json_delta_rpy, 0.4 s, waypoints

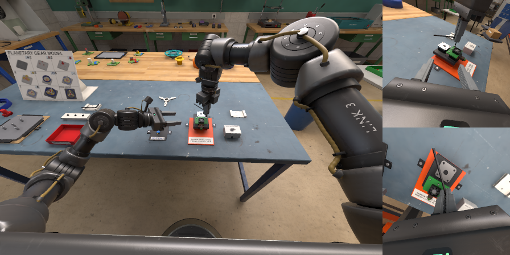R 619 -61 103, 0 0 -100, 71 -71 0, 3. L 575 88 100, 44 -83 -34, -89 -46 0, 60. Base. Head 1 48. Camera 130 2 521, 67 2 -74, 3 -100 0

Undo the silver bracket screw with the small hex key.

{"right": {"position": {"x": 0.0, "y": -2.7, "z": 0.7}, "rotation": {"roll": -0.2, "pitch": 0.0, "yaw": -56.6}, "grip": 0.00}, "left": {"position": {"x": -0.6, "y": 0.0, "z": 0.2}}}
